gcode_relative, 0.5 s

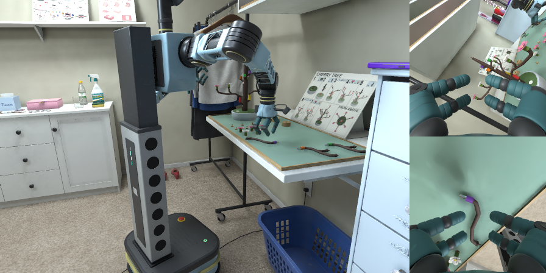R 268 -393 862, 0 0 -100, -96 -27 0, 33, tips 19 -25 109, 19 25 109, -19 25 109, -19 -25 109. L 423 200 1096, 42 -89 17, -32 -33 -89, 20, tips 19 18 109, 19 -18 109, -19 -18 109, -19 19 109. Base. Camera -526 -1061 1168, 56 78 -29, 80 -59 -3

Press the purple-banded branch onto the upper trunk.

T1 G91 G1 X2.7 Y2.6 Z-33.5 A0.4 B-0.3 C0.0 S17.9
T1 M100 (thumb) 0.0 9.3 -4.0
T1 M100 (index) 0.0 -13.1 -5.1
T1 M100 (middle) 0.0 -13.4 -4.9
T1 M100 (ring) 0.0 12.9 -5.1
T2 G91 G1 X0.0 Y0.0 Z0.0 A0.0 B0.0 C0.0 S20.6
